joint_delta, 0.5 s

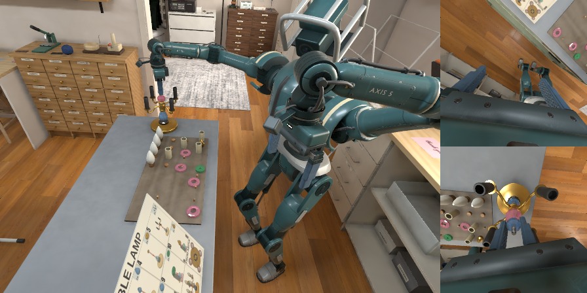R joints 88 67 -75 77 -94 102 16, 481 -481 212, 0 0 -100, -11 -99 0, 26. L joints -8 129 29 100 131 -97 26, 370 348 402, 0 0 -100, 0 -100 0, 110. Torso joints 444. Base. Camera 688 653 763, -34 -71 -62, -92 40 5

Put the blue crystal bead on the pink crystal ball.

R487503497504500484501474 L499501500500500500500500 B500500500
